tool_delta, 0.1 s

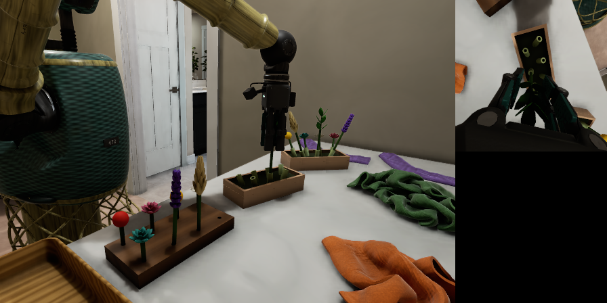R 122 180 696, 0 100 -3, -6 3 100, 38. Camera 334, 1 29 96, 100 -2 0

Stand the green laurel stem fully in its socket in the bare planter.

R501500502500500500494
